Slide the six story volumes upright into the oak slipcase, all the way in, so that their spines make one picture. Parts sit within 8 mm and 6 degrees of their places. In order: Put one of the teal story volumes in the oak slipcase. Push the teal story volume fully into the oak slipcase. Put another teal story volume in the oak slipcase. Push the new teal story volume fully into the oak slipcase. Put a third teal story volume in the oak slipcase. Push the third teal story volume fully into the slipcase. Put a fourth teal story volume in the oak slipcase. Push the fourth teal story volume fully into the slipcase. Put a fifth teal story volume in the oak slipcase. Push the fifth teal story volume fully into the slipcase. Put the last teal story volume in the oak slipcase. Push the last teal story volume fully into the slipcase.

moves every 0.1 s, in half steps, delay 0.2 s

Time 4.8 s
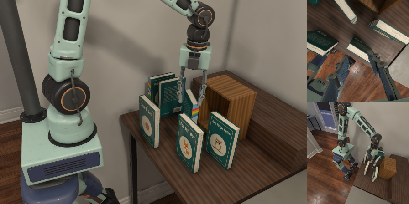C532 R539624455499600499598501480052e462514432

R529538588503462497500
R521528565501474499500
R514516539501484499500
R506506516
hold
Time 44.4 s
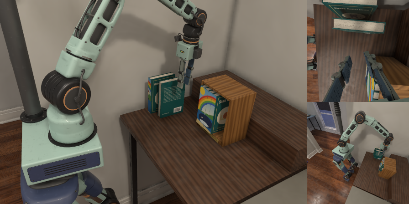C532 R538637515494600504555500583036e483531460

R499488558500412494500
R500492554502410493500
R501496548502414493500
R503498536502434496500
R502500520501460499500
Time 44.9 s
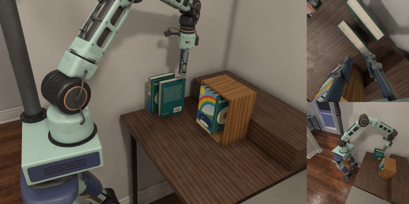C532 R538634529498600500487500599036e486536465

R501500507501482499500
R500500503501494499500
hold
hold
R503518500
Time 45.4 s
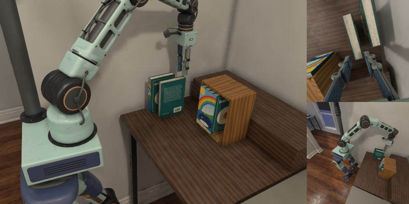C532 R538634534500600500453500588036e487538467

R504538502
R504564502
R503578500
R500582500e510526520
R500574500
